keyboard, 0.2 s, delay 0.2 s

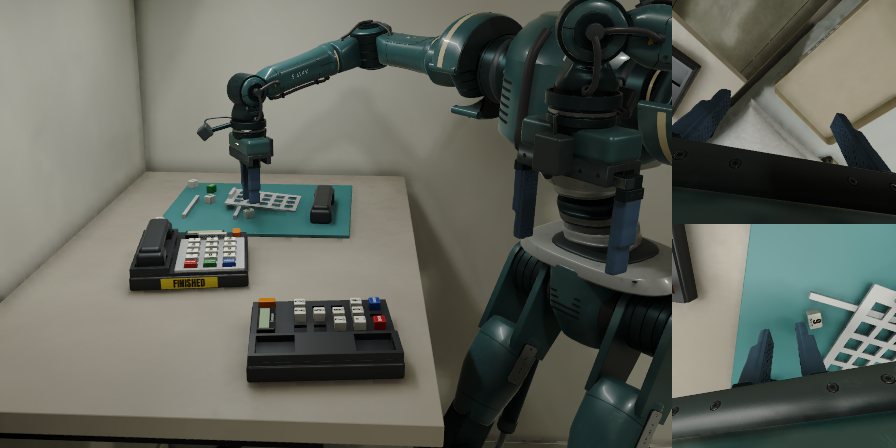R -165 430 1468, 1 100 -1, -45 1 89, 26. L 234 259 726, 0 100 0, 53 0 -85, 110. Base. Camera 497, 0 32 95, 100 -1 0

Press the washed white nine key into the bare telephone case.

R> a1 f5 w7
